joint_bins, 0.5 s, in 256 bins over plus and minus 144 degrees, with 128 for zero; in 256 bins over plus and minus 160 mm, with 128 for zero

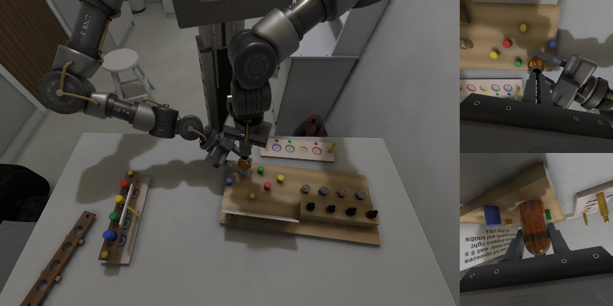R joints 46 40 -97 108 7 -26 55, 482 -69 66, 53 67 -53, -79 62 0, 43. L joints 97 -15 -120 78 -59 13 -29, 480 -71 150, 0 0 -100, -56 -83 0, 4. Torso joints 790. Base. Camera 799 -193 666, -53 13 -84, 25 97 -1

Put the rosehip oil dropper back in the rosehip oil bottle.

128 128 128 129 128 128 128 78 128 128 128 128 128 128 76 0 125 128 128 128
